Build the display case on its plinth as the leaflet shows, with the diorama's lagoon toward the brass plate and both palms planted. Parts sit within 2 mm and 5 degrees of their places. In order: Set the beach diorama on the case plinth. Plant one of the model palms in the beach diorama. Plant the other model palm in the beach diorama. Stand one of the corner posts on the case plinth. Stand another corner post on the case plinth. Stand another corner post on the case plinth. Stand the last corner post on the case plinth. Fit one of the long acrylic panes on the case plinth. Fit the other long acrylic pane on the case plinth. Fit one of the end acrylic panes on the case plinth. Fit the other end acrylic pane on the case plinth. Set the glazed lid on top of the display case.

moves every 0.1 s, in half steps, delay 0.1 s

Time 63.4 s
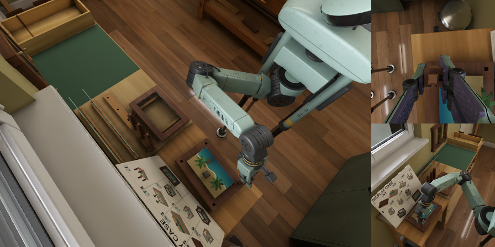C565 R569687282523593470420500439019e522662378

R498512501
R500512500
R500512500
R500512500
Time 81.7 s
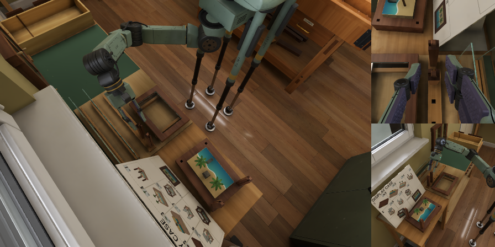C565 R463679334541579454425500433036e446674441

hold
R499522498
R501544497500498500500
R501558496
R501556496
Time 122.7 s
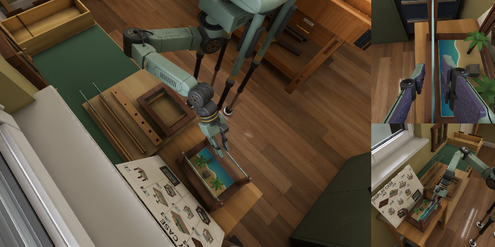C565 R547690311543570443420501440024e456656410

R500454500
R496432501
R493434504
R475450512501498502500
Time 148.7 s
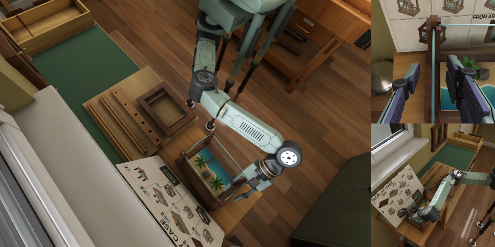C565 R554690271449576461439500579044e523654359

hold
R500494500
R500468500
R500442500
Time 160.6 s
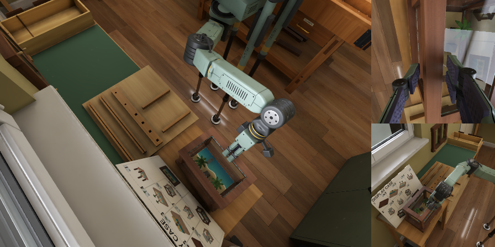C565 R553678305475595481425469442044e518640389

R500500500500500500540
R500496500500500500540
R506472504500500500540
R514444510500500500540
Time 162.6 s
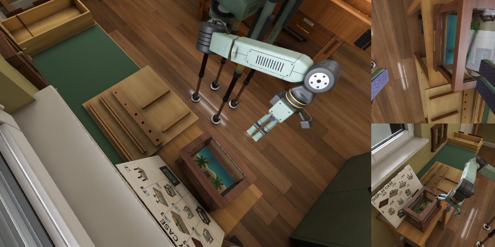C565 R574656321475595481425469442120e527628392

hold
hold
hold
hold
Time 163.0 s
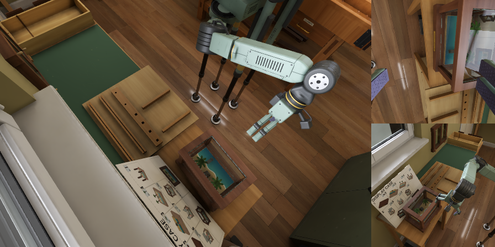C565 R574657321475595481425469442120e527628392

hold
hold
hold
hold
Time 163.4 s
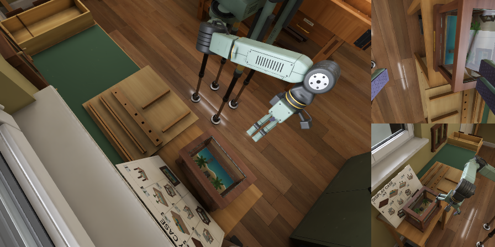C565 R574657321475595481425469442120e527628392

done
